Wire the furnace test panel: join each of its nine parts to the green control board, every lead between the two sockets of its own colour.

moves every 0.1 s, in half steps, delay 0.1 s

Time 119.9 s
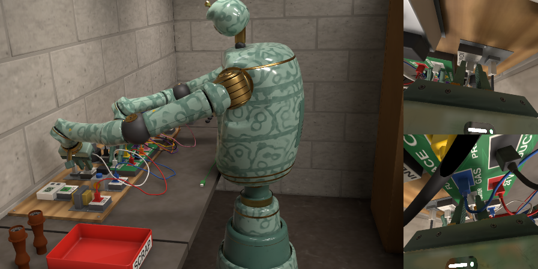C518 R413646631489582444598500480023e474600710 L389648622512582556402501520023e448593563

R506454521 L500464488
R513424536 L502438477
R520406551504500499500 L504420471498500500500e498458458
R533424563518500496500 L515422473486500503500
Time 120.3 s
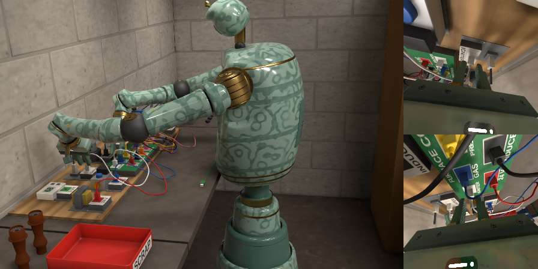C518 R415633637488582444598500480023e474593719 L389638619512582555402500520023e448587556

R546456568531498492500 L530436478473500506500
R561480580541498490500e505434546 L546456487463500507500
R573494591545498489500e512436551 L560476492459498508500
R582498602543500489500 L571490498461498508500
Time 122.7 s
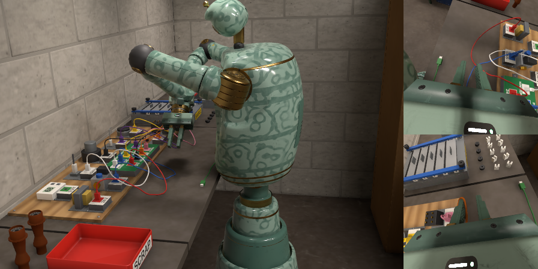C518 R475626749511563577599500486025e506559763 L471627615486568428402501519023e452545605

hold
R522502530 L510498508498500502500
L513498512
L513496514
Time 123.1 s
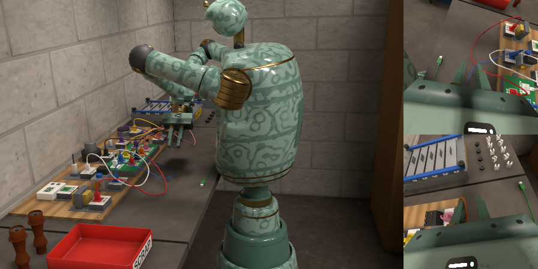C518 R476626750511563577599500486025e507559763 L471627616486568428402500519023e452545606

hold
hold
hold
hold
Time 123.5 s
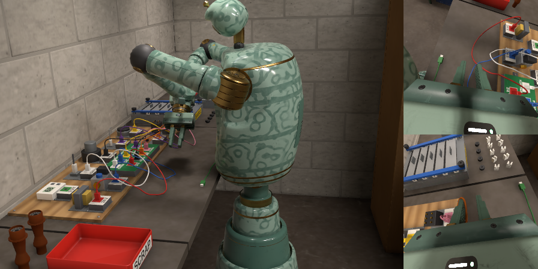C518 R476626750511563577599500486025e507559763 L472627616486568428402500519023e453545607

hold
hold
hold
B494500500
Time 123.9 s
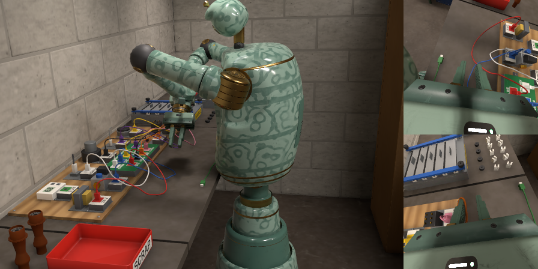C518 R476627750511563577599500486025e507559763 L472627617486568428402500519023e453545607

B480500500
L513496504 B465500500
B456501499
L510496500500500500500 B456501500
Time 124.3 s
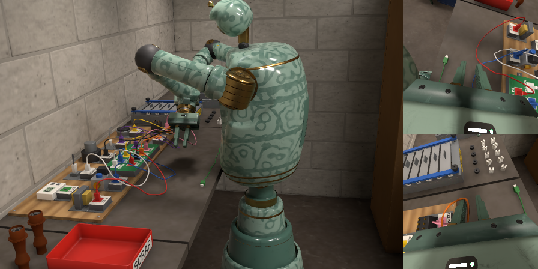C518 R489627752514562577598500482023e522559761 L483627616486568428402500519023e466545605

B467501502
L493502504 B484501501
hold
hold
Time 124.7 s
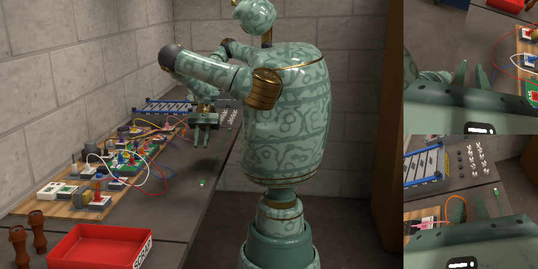C518 R500626747514562577598500482024e529558758 L495627612486568428402501519023e474545602

R508502511502502500500
hold
R510500510
hold
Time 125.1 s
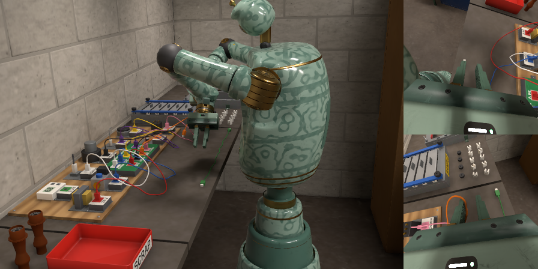C518 R500626748514561578598501481024e528558758 L495627613486568428402501519023e474545602

hold
hold
R524512507504500499500 L515510501490500502500
R541528512508500498500 L522526500481500506500
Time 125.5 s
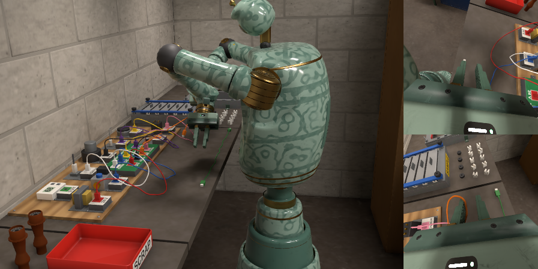C518 R499626748514561578598500481024e528558758 L494627613486568428402501519023e474545602

R556542515 L523538502481500506500
R566552515504502497500 L519546502486500503500e504556532
R575564507 L515558501e489582508
R574568493 L503566495e484590493
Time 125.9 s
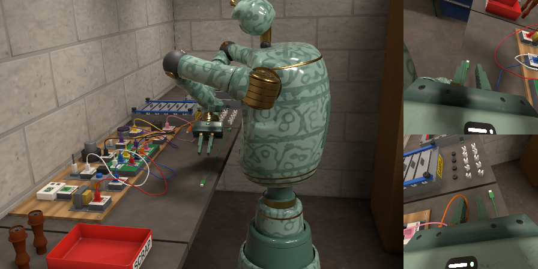C518 R511636750515558580598501481023e530565760 L499637613484557419402500519023e476559613

R565556489 L499556494500500502500e490568492
R552540495 L502538500e497542496
R539528500 L505522503
R527518503502502498500 L504512501
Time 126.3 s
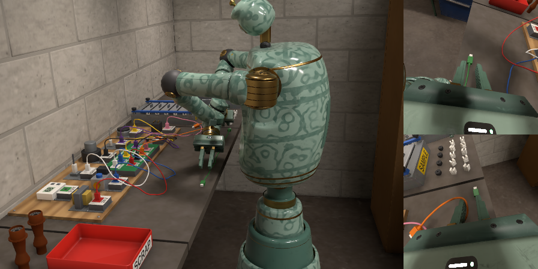C518 R522647747514558580598501482024e530572759 L499648612484557419402500519023e475570612

R517510505 L502504500
hold
R514504507
hold
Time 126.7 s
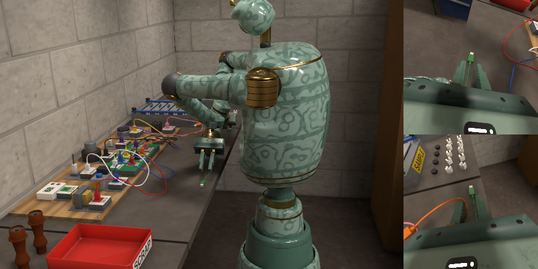C518 R523648747515557581598501481024e529572759 L499649612484557419402500519023e475571611

hold
hold
hold
L502498500
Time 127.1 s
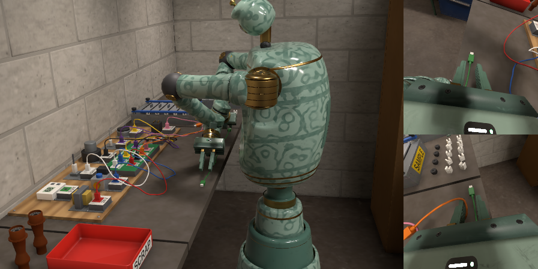C518 R523648747515558580598501481024e529572759 L499649612484557419402500519023e475571611

L500500498
L499500496
hold
hold
